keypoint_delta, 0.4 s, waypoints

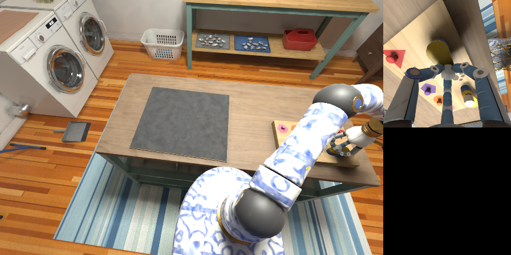R 676 686 311, 1 100 1, -91 1 -41, 22, tips 0 -17 146, 17 11 145, -18 11 146. Base. Camera 778, 0 85 52, 100 0 0

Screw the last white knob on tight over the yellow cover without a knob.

R500501500504500502496500499t500499500i501501500m499501500 B500500500
